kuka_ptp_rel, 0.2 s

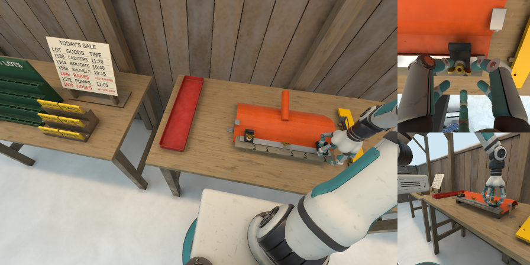R joints 37 31 110 0 39 106, 463 -301 109, 0 0 -100, -79 -61 0, 67, tips 0 -46 146, 36 -12 147, 23 31 146, -23 31 147, -37 -12 147. Torso joints 751. Base. Camera 10 199 833, 52 10 -85, 20 -98 0

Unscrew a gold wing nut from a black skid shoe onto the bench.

PTP_REL {A1 -0.63, A2 0.40, A3 -0.56, A4 -0.01, A5 0.17, A6 0.63}
GRIP(52.9)
SET_index({index_x -2.9, index_y 0.9, index_z 0.0})
SET_middle({middle_x -4.2, middle_y -4.8, middle_z 0.1})
SET_ring({ring_x 3.7, ring_y -5.3, ring_z 0.1})
SET_little({little_x 6.4, little_y 1.5, little_z 0.1})
